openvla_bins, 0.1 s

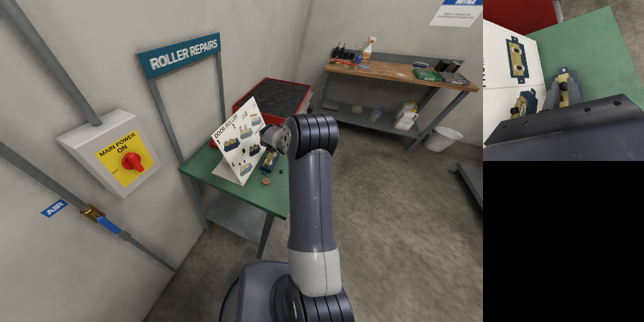R 178 -68 887, 27 21 94, 89 32 -33, 17. Base. Camera 669, 0 -70 -72

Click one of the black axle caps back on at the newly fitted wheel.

128 129 129 128 128 128 0 128 128 128
